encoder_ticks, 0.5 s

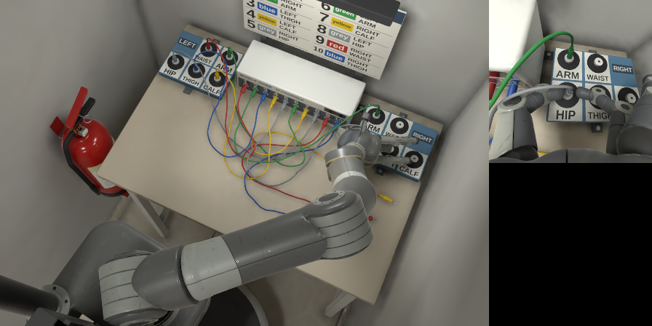R joints 47 72 32 94 8 -22 38, 764 -211 50, 71 -2 -70, 10 -99 14, 18, tips 0 -22 158, 30 124 157, 0 19 160, -30 125 157. Torso joints 945. Base. Camera 61 -271 1470, 29 21 -93, 52 -85 -3
2583,2869,2415,3114,2136,1798,2479,18,0,-22,158,30,124,157,0,19,160,-30,125,157,945,0,0,2048

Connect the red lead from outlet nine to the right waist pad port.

2591,2856,2417,3135,2138,1791,2482,11,0,-19,157,30,123,159,0,16,158,-30,123,158,946,0,0,2048
